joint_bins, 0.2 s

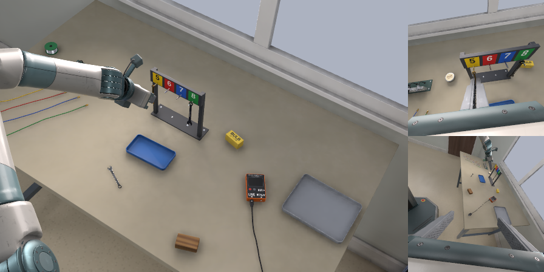R joints 78 24 -48 88 -72 89 -57, 616 7 336, -16 73 -66, 87 42 26, 128. L joints 31 112 -62 102 -119 30 65, 432 831 135, 49 42 -76, 65 -76 0, 3. Torso joints 627. Camera 229 -194 1257, 22 59 -78, 96 -28 6

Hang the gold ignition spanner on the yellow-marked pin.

128 128 128 128 128 128 128 255 127 126 130 124 131 128 124 0 128
